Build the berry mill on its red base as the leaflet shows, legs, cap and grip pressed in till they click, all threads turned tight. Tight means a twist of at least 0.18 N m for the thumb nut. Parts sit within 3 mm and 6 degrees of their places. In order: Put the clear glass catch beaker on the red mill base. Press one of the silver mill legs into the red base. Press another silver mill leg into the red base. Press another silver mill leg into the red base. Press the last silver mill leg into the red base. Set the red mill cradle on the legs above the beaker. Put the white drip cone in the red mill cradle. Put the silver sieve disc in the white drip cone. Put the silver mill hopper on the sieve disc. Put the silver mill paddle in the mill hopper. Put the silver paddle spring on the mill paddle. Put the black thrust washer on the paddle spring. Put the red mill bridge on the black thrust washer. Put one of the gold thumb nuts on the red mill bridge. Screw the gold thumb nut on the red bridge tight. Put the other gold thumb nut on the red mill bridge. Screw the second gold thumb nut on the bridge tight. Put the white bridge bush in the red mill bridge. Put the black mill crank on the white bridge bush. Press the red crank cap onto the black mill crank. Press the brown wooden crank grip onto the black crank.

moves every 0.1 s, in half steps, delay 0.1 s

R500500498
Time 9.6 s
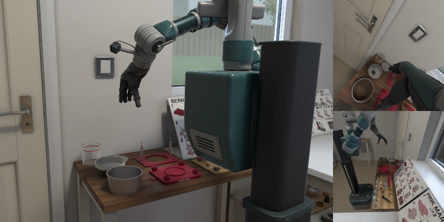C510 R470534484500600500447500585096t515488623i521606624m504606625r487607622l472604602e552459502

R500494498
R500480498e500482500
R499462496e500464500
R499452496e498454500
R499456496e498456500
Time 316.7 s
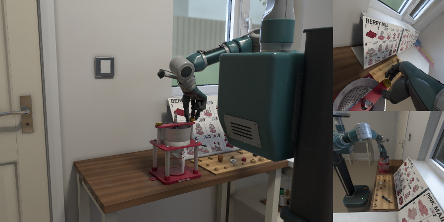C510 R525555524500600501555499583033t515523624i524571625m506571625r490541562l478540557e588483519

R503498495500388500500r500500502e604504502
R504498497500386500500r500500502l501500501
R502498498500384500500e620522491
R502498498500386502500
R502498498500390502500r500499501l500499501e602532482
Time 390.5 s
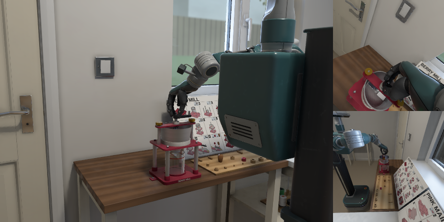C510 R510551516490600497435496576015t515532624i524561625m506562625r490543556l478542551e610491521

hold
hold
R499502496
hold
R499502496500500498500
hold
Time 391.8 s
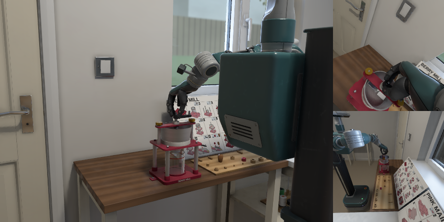C510 R510551515491600497435496576016t515531625i524562625m506562625r490543556l478542551e610491521

Rt500498500i500503500m500502500
Rt500494500i500506500m500506500r500499501l500499501
Rt500493499i500507500m500507500r500499502
Rm500505500r500499505l500499504
Rt500498500r500499504l500499504
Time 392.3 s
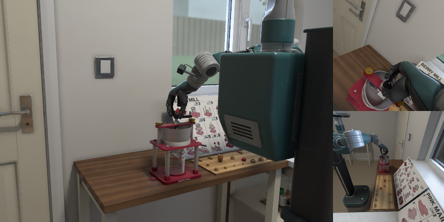C510 R510551515491600497435496576028t515525625i524568625m506568625r490542557l478541551e610491521

Rr500499507l501499506
hold
R500500498r500499505l501499504
Rr500500502l500500502
R500496498
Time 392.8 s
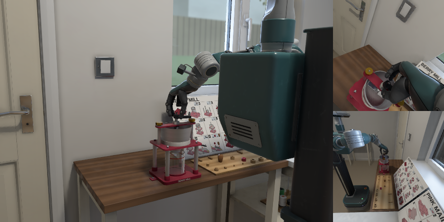C510 R510551515491600497435496576033t515523625i524570625m506570625r490540565l479539558e610491521

R499478496l500500501
R499460496i500501501e507478493
R499466496e507480493
hold
hold
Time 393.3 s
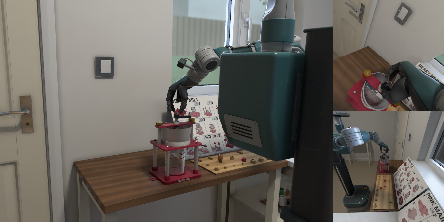C510 R510546515491600497435496576033t515523625i524571626m506570625r490540566l479539560e611487520

hold
hold
hold
R504466499t500501500i500498500
R515438506500502500500m500499500
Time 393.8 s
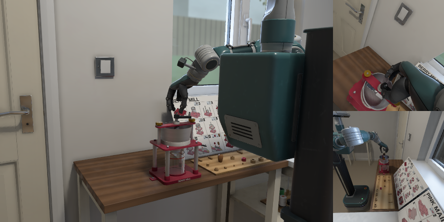C510 R510545515491600497435497576033t515523625i524571626m506570625r490540566l479539560e611487520

R541448518502506500500
R569490529502510498500e572508484
R583528537499510496500e581528485
R583548537499510496500e580536483
R580558534499510496500
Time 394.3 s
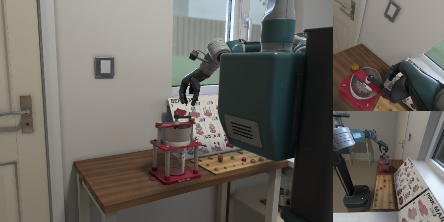C510 R525541522492600498440497580031t515524625i524569626m506570625r490540566l479539560e624487516

R578558532501510496500
R578558532501510496500
R580560534501510496500
R580558534502512498500
R580558534502512498500e564536459
